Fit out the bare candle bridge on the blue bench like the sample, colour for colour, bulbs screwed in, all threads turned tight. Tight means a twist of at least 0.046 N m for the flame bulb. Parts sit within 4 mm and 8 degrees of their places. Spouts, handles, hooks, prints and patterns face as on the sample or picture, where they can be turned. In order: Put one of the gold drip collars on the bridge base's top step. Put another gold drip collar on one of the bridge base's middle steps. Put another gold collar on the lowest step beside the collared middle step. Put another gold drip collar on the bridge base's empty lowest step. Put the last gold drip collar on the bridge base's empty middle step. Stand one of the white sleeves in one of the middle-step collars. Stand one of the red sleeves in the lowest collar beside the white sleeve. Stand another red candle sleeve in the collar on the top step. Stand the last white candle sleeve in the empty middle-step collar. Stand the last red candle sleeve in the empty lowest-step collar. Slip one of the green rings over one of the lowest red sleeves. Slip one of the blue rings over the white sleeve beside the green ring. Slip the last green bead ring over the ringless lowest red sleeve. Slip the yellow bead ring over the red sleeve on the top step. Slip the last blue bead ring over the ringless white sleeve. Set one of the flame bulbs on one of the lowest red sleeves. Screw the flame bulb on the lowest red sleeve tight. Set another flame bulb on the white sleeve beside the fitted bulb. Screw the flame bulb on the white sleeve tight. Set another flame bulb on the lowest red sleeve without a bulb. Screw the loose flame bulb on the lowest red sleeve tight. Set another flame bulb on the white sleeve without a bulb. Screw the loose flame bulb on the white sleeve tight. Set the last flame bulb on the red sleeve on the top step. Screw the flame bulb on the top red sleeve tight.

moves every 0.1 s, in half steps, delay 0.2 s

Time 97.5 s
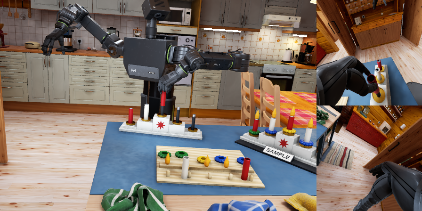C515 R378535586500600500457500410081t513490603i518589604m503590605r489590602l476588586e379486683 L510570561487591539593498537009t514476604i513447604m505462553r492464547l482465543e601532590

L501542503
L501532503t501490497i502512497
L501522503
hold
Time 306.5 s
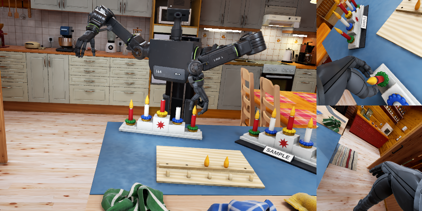C515 R415535590500600500457500410081t513490603i518589604m503590605r489590602l476588586e416485687 L547588556463593506408463515030t512482604i520440605m505440605r492466556l482468550e608508570

L500498500500518500500t500490500i500510500m500510500
L500498500500520500500t500497499i500500499m500500499l500500499
L502500500500526500500t501492497i499502498m500500498r500500498l500500498
L500500498500544500500t502485494i498505497m500503497l501500498
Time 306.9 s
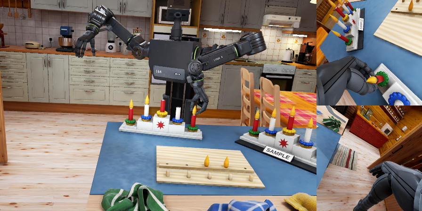C515 R415535590500600500457500410081t513490603i518589604m503590605r489590602l476588586e416485687 L547588556464593510410463523015t512475605i520448606m505449605r492466556l482468550e609508570

L500500496500568500500r500500497l501500498
L499498494500600500500t501484495i499507498m500505498l501499498e519504510
L499498492500628502500t501485495m500506498r500500498
L497500492500646502500t501487496m500505498r500500498l500500498e534510519
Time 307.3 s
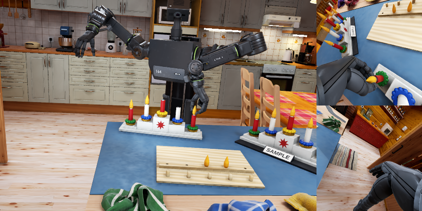C515 R414535591500600500457500410081t513490603i518589604m503590605r489590602l476588586e416485687 L547588556468593518418463544013t513474604i519448604m505448604r492466553l483468548e610508570

L493500493500656502500t501485495m500506498r500500498l500500498e542530519
L492498495498660500500r500500498e548550518
L490498497498660500500r500500498l500500498e548564516
L490500499498660502500r500500498e539564515
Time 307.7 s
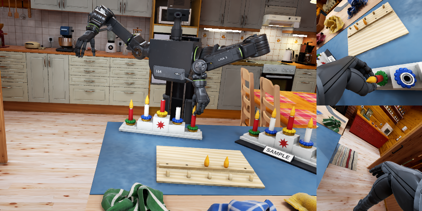C515 R415535591500600500457500410081t513490603i518589604m503590605r489590602l476588586e416485687 L547588556489592537472462588013t513474604i520448604m505449604r492466551l482467546e615510573

L490498501498660502500e529552512
L490498503498662502500e517532507
L490498505500662502500t502484495i499505499r499499499l500499499e506526499
L493498507500662502500
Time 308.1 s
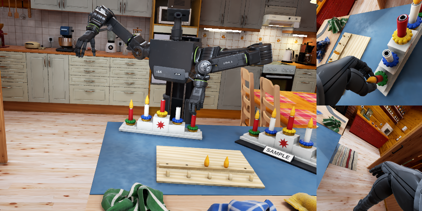C515 R415535590500600500457500410081t513490603i518589604m503590605r489590602l476588586e416486687 L546588555520592532549462579013t512474604i520449604m505449604r492466549l482467544e621519575

L493498509500662502500
L495498510500662502500
L497500512500662502500i499506498r500499499l500499499e472500478
L499500514500662500500e468490477
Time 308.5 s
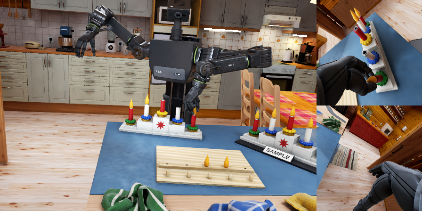C515 R415535590500600500457500410081t513490603i518589604m503590605r489590602l476588586e416486687 L546588555537593505592462514013t513474604i520448605m505449604r491465548l482466543e621523575

L501500514500662500500e462482475
L503500514502662500500
L505498512502660500500
L507498509502662500500e464480479
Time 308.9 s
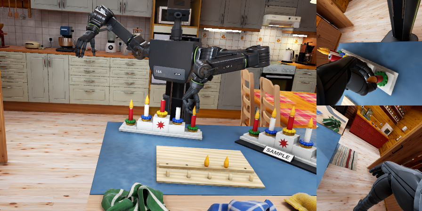C515 R415535590500600500457500410081t513490603i518589604m503590605r489590602l476588586e416486687 L546588556525593472563462432013t514474604i520448605m505450604r491464547l482465543e616522571

L509498509502658498500e460464481
L509498507500640498500t498485495m500505497e467460487
L508500505500612498500t496491497i500505499m500502499r500499499e469464491
L508498503500574498500t494489496i500506498m500502498e482476496
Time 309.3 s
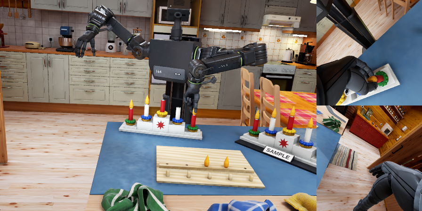C515 R415535590500600500457500410081t513490603i518589604m503590605r489590602l476588586e416485687 L546588556499593462501462407012t516474604i519447605m505450604r491464547l482465543e613520569

Lt493487495i500507498m500503498e488484497
Lt493485495m500504498
L500498504
L500498504500502500500
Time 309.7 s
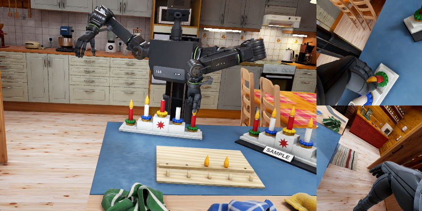C515 R415535590500600500457500410081t513490603i518589604m503590605r489590602l476588586e416486687 L546588556485593466464463415012t516474604i520448605m505450603r492464547l482465542e609515568

Lt493486495
hold
L500498504500504500500
L502498504500518500500t492485494i499505498e494494499
L502498504498536500500e488482499
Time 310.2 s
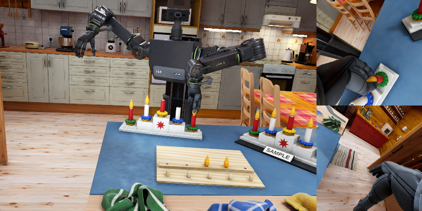C515 R415535590500600500457500410081t513490603i518589604m503590605r489590602l476588586e416486687 L546588556485593466463463415012t516474604i520448605m505450604r492464547l482465542e609515568

L504498504498552500500
L504498502498558500500t491485494i499505499m500505497
L504498502500546498500
hold
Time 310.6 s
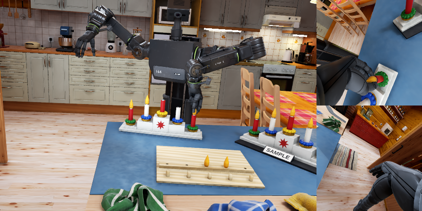C515 R415535590500600500457500410081t513490603i518589604m503590605r489590602l476588586e416486687 L547588556479593469448463423012t515474604i520448604m505450604r492464547l482465542e609513568

hold
hold
hold
hold
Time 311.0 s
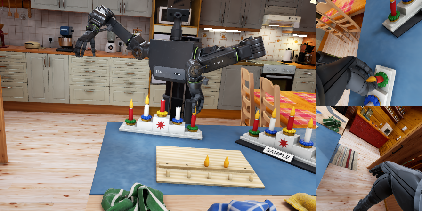C515 R415535590500600500457500410081t513490603i518589604m503590605r489590602l476588586e416486687 L547588556475593473436463432012t516473604i520448605m504449604r492464547l482465542e608513568

Lt495493498i500503500m500503499
Lt501500500i500500501m500501500
Lt500501500i500499500m500499500
Lt500501500i500498500m500498500
Lt499501499i500497499m500496500
Lt499502499i500497499m500496500
Lt497505500i500494500m500494501r500501503l500501503
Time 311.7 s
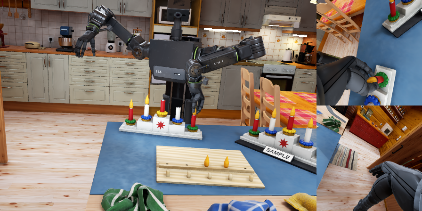C515 R415535590500600500457500410081t513490603i518589604m503590605r489590602l476588586e416486687 L547588556475593473436463432015t517476604i520447605m504449604r492464547l482465542e608513568

Lt496506500m501494501
Lr500502506l501502505
Lt498502501m501497501r500501504l500501503
L500500502500498502500i500499500r500500503
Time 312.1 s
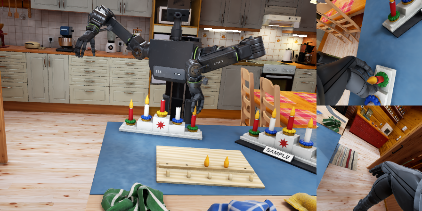C515 R415535590500600500457500410081t513490603i518589604m503590605r489590602l476588586e416486687 L547588557475593473436463433025t515480604i520442605m504443604r492465549l482466544e608513568

L500500502500492502500r500500502l500500501e498494500
L500500502500482500500l501501502
L500498502500470500500r500500502
L498498504500454500500l501500501
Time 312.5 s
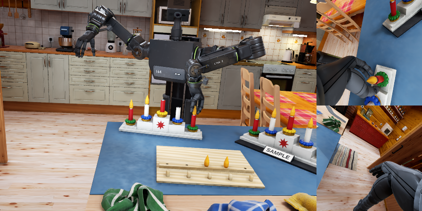C515 R415535590500600500457500410081t513490603i518589604m503590605r489590602l476588586e416486687 L547588557474593473437463432030t513482605i520440605m505440605r492465553l481467548e608513568

L496498504500432500500r500500501l500499501
L494500504500408500500r500501501e506500503
L494500502500384500500
L492498501500368500500
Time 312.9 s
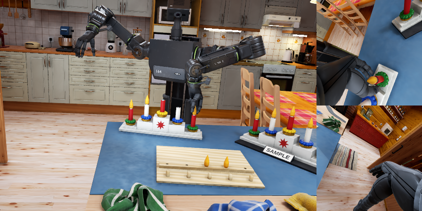C515 R415535590500600500457500410081t513490603i518589604m503590605r489590602l476588586e416485687 L546588557481593468453463420030t513482605i520440605m505440605r492465555l482467549e608513568

L492498499500360500500
L492498497500358500500e529524512
L494500497500356500500e535534513
L494500497500364500500e535542513
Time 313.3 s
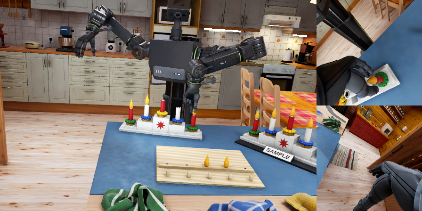C515 R415535590500600500457500410081t513490603i518589604m503590605r489590602l476588586e416486687 L546588556508593463520462410030t513482605i520440605m505440605r492466556l482467550e611514570

L496498496500378502500
L498498496500408502500
L500498498500444502500
L500498500500472500500
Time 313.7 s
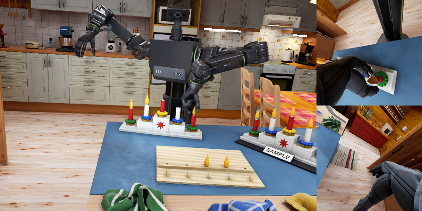C515 R415535590500600500457500410081t513490603i518589604m503590605r489590602l476588586e416486687 L546588556530593477574462445030t513482605i520440605m505440605r492466556l482467550e617519572

hold
hold
hold
hold
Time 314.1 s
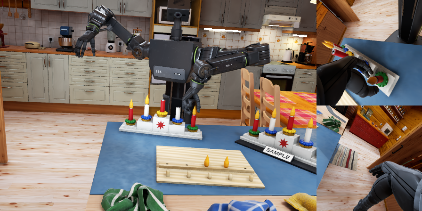C515 R415535590500600500457500410081t513490603i518589604m503590605r489590602l476588586e416486687 L546588556534593483583463458030t513482605i520440605m505440605r492466556l482467550e617520572

L500500502500506500500t500492499i500505500m500506500
L500500502500512500500t500487499i500511500m500511500
L500500504500516500500t500490500i500510500m500509500
L502498504500520500500t500495499i499500500m500500499
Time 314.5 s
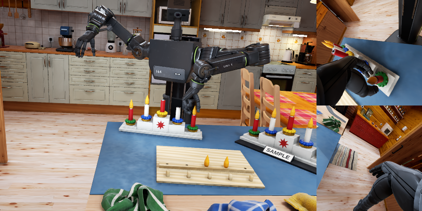C515 R415535590500600500457500410081t513490603i518589604m503590605r489590602l476588586e416486687 L546588556533593483583462458024t513479605i520442605m505442605r492466556l482467550e617520572

L500498504500522500500t501490496i499500498m500499498r500500498l500500498
L500500504500526500500t502484493i499503497m500502497
L501500506500544500500t502484494r500500497l501500498
L501498508500564500500t501483495i499506499m500505499l501499498
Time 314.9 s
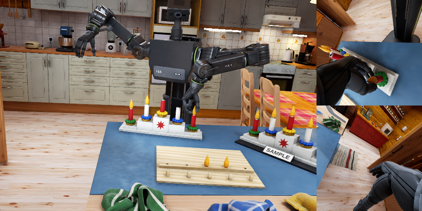C515 R415535590500600500457500410081t513490603i518589604m503590605r489590602l476588586e416486687 L546588556532593480578462449016t513475604i519446605m505447604r492466555l482467549e617520572

L501498510500588500500t501484495r500500498e481492488
L503498512500602500500i499507499r500500498l500500498
L505498510500602500500r500500498l500500498
L505498510500592500500t497484494r500500498
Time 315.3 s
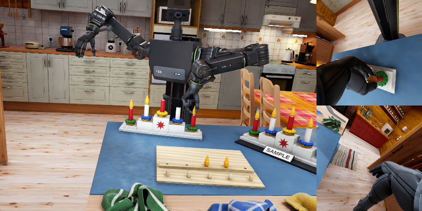C515 R415535590500600500457500410081t513490603i518589604m503590605r489590602l476588586e416486687 L546588556523593470556462426013t516473604i519447605m505450604r492466552l482466547e615520571

L505498508500566500500
L502498506t495484494r500500498l500500498
hold
Lt493484494i500505498m500504497r500499498l500499498
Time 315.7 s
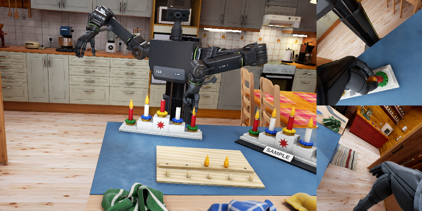C515 R415535590500600500457500410081t513490603i518589604m503590605r489590602l476588586e416486687 L546588556506593463517463409012t517473604i519448605m505449604r492466550l482466545e613520569

hold
hold
Lt494488496i499503499m500504498
Lt498496499i500501500m500502500
Lt500501500i500499500m500500501
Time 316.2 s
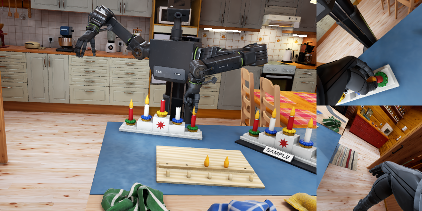C515 R415535590500600500457500410081t513490603i518589604m503590605r489590602l476588586e416486687 L546588556505593463514463408012t517473604i520448604m505448603r492466548l482465543e613520569

Lt500501500i500498500m500499500
Lt500501500i500498500m500497500
Lt499502500i500497501m500496500
Lt498505500i500495501m500494501r500500501l500501501
Lt496506500m500495501l500502502
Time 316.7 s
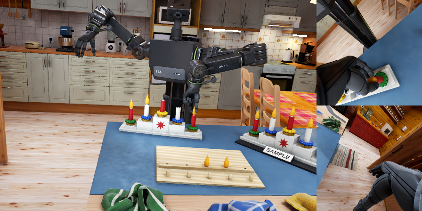C515 R415535590500600500457500410081t513490603i518589604m503590605r489590602l476588586e416486687 L546588556505593463514463408018t518476604i520446604m505446604r492466548l482465543e613520569

Lt496505500i500496500m500496501r500501505l500502505
Lt497502500m500497501r500501504l500501503
L502496502i500498500l500500502
L502482502502496500500t499500500r500500502l501500501
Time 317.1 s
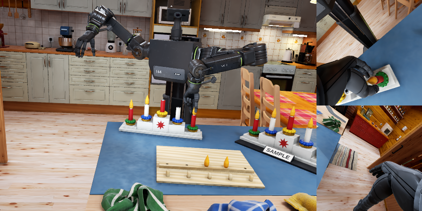C515 R415535590500600500457500410081t513490603i518589604m503590605r489590602l476588586e416486687 L546588557505593463514463408028t514482604i520441605m505441605r492467552l482467547e613520569

L502464500502490500500l501501502
L501436494504478500500r500500502e505470510
L503414484504466502500e507456515
L507398461506448503500l500500501e507454517
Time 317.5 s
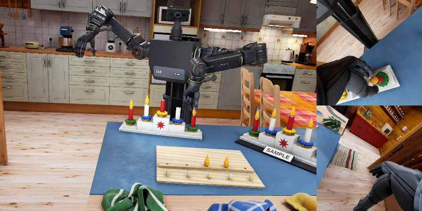C515 R415535590500600500457500410081t513490603i518589604m503590605r489590602l476588586e416486687 L546584556507593464518463409030t513482604i520440605m505440605r492467554l482468548e613518570

L513396435508434503500r500500501l500499501e505454518
L520420404510422505500e499468510
L526450383513412507500e492482501
L530482377511406509500e492498495
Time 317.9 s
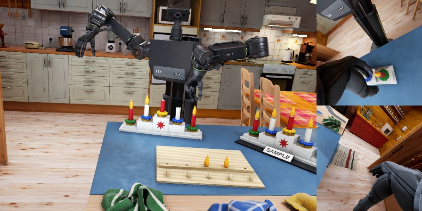C515 R415535591500600500457500410081t513490603i518589604m503590605r489590602l476588586e416485687 L547570550514594470542467415030t513482604i520440605m505440605r492467555l482468549e615513572

L530506379509404511500e495518490
L528524385507402511500e497524490
L527534391505402514500e499530490
L526540398503400514500
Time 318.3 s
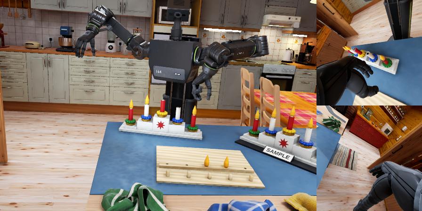C515 R415535590500600500457500410081t513490603i518589604m503590605r489590602l476588586e416486687 L552567532521597486579475444030t513482604i520440605m505440605r492467555l482467550e614511572

L526546401501400514500
L526550403499400514500e503540492
L528552403497402514500
L530554399495402514500
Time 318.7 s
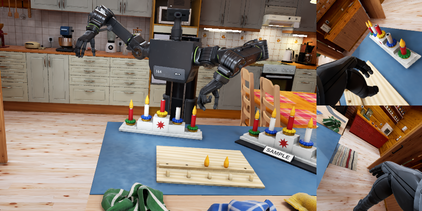C515 R415535590500600500457500410081t513490603i518589604m503590605r489590602l476588586e416485687 L555573516518598499598482492030t513482604i520440605m505440605r492467555l482467550e614516571

L529558395493402515500
L531564387491402513500
L530568383489406511500
L528568385489416509500
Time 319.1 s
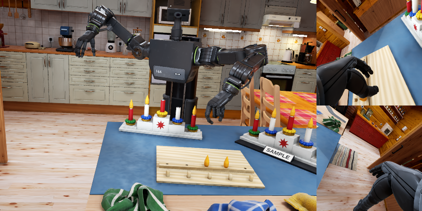C515 R415535590500600500457500410081t513490603i518589604m503590605r489590602l476588586e416486687 L559581500509599505590490543030t513482604i520440605m505440605r492467555l482467550e613521569

L527566393489430507500
L524558408490444505500
L520550424490456505500
L513540445492468503500
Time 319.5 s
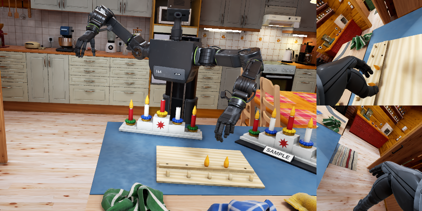C515 R415535590500600500457500410081t513490603i518589604m503590605r489590602l476588586e416485687 L564591482502600504563496577030t513482604i520440605m505440605r492467555l482467550e606526565

L509532463494478501500
L504522480
hold
hold
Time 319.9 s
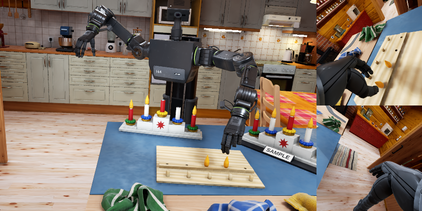C515 R415535590500600500457500410081t513490603i518589604m503590605r489590602l476588586e416486687 L566598473500600501549500587030t513482604i520440605m505440605r492467555l482467550e598531561

hold
hold
hold
L500514502500498500500
L500530502
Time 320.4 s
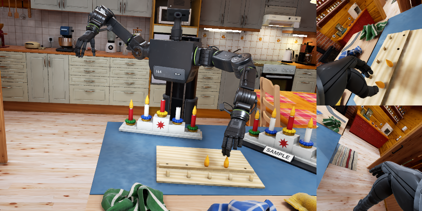C515 R415535590500600500457500410081t513490603i518589604m503590605r489590602l476588586e416486687 L566599472500600500548500588030t513482604i520440605m505440605r492467555l482467550e597533560

L500546502
L500552502
L500548502
L500538504
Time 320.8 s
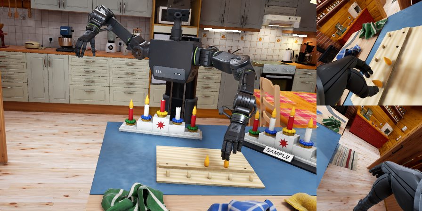C515 R415535590500600500457500410081t513490603i518589604m503590605r489590602l476588586e416486687 L566605472500600500547500588030t513482604i520440605m505440605r492467555l482467550e595537560

L500524504
hold
hold
hold
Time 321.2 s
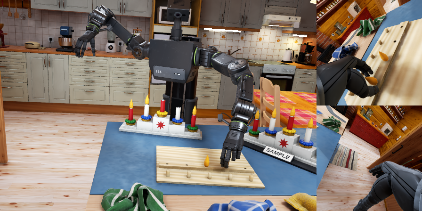C515 R415535590500600500457500410081t513490603i518589604m503590605r489590602l476588586e416486687 L566610472500600500547500588030t513482604i520440605m505440605r492467555l482467550e594540560

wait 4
L500496504
hold
hold
hold
Lt500497500i500502500m500503500
Lt500495500i500505500m500505500
Lm500505500
Lt500495500i500505500m500505500
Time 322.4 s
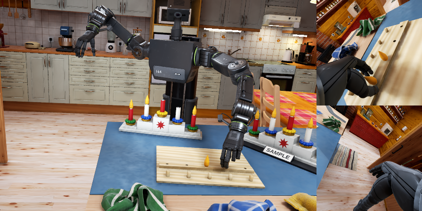C515 R415535590500600500457500410081t513490603i518589604m503590605r489590602l476588586e416486687 L566610472500600500547500588029t513482604i520440605m505440605r492467555l482467550e594540560

Lt500496500i500505500m500505500
Lt499496500i500505500m500505500
Lt499496500i500505500m500506500
Lt500498500i500505500
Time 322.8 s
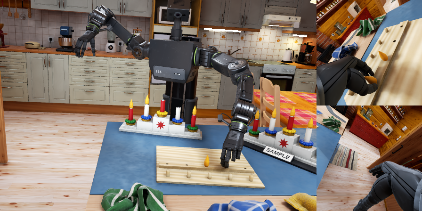C515 R415535590500600500457500410081t513490603i518589604m503590605r489590602l476588586e416486687 L566610472500600500547500588016t513475605i520447605m505448606r492467555l482467550e594540560

Lt500497499i500501500m500502499
Lt501491497i499502499m500503498r500499499l500500499
Lt501485495i499504498m500505497r500500497l500500498
Li499505498m500506497
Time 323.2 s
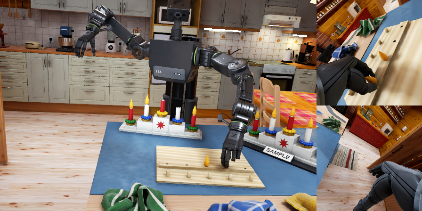C515 R415535590500600500457500410081t513490603i518589604m503590605r489590602l476588586e416486687 L566610472500600500547500588013t513475605i520450606m505450606r492467555l482467550e594540560

L498496504i499507498m500507497l501500498
L498482504t501487496r500500498l501499498
L498464504500502500500r500500498
L497440508500504500500r500500498l500500498
